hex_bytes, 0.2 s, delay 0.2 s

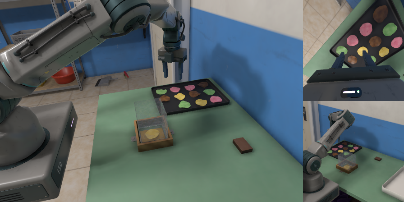R 64 362 769, 0 100 -1, 88 -1 -48, 57. Base. Camera 451, -5 53 85, 100 9 0

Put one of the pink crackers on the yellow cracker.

81B8008C37F78017EF7C0800800800
